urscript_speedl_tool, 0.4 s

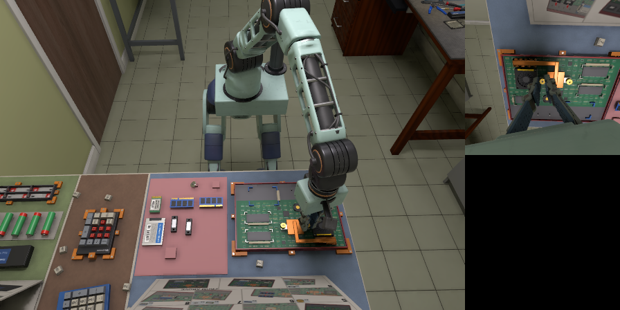R 186 749 338, 1 100 -1, -95 1 -30, 12. Base. Camera 1648, -1 80 60, 100 2 0

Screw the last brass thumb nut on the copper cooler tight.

speedl(in_tool([0.000, 0.000, 0.000, -0.01, -0.01, 1.78]), a=5)
rq_move(243)
set_base([0.000, 0.000, 0.000])
